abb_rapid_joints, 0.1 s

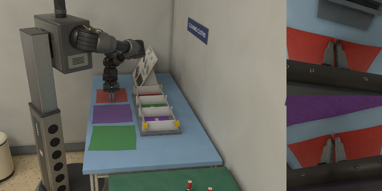R joints 75 -5 -121 97 -62 -19 133, 355 -5 814, 0 0 -100, -86 51 0, 7. L joints 74 23 -112 93 -62 -17 38, 463 178 814, 0 0 -100, 86 -51 1, 6. Torso joints 837. Base. Camera -606 -1540 1662, 57 71 -41, 78 -63 1
T_ROB_R: MoveAbsJ [74.6,-5.0,-120.9,97.1,-62.3,-18.9,132.6], vmax, fine, tool0;
T_ROB_R: g_MoveTo 6.9;
T_ROB_L: MoveAbsJ [73.7,22.6,-112.4,93.1,-61.7,-16.7,38.5], vmax, fine, tool0;
T_ROB_L: g_MoveTo 5.9;
Set_torso [836.7];
Set_base [0.0,0.0,0.0];

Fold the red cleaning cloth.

T_ROB_R: MoveAbsJ [74.4,-5.1,-121.0,96.8,-62.1,-18.9,132.4], vmax, fine, tool0;
T_ROB_R: g_MoveTo 1.9;
T_ROB_L: MoveAbsJ [73.5,22.6,-112.4,92.9,-61.5,-16.6,38.2], vmax, fine, tool0;
T_ROB_L: g_MoveTo 0.9;
